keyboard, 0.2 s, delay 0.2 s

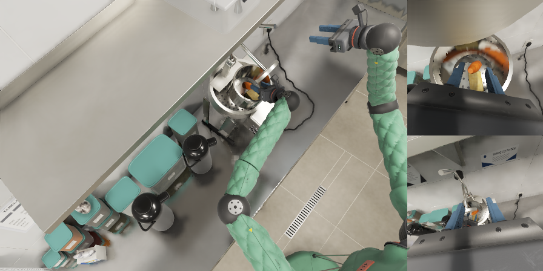R 314 776 732, -67 44 59, 66 1 75, 50. L 139 1132 778, -51 46 73, 86 29 42, 47. Camera 1612, -9 90 42, 99 10 0

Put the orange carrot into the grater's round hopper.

L> d16 r14 s23 k1 q1 l2
